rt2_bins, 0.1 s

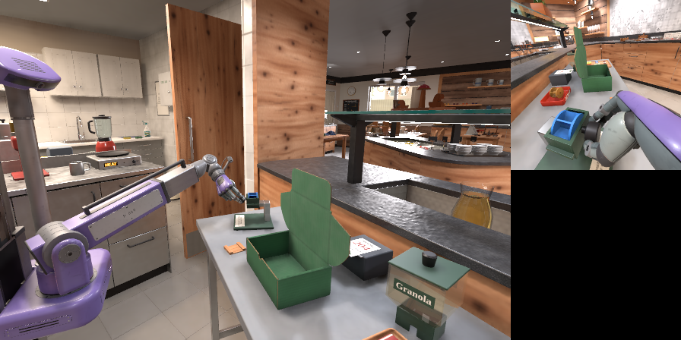R 680 126 118, 64 -21 -74, -31 -95 0, 27, tips 13 23 122, 23 66 123, 5 65 123, -8 28 65, -17 31 56. Base. Camera 343 -913 482, 35 91 -21, 93 -36 -1

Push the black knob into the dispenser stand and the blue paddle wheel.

0 128 128 128 128 128 128 0 129 102 123 129 150 119 127 152 123 126 151 150 126 137 146 128 128 128
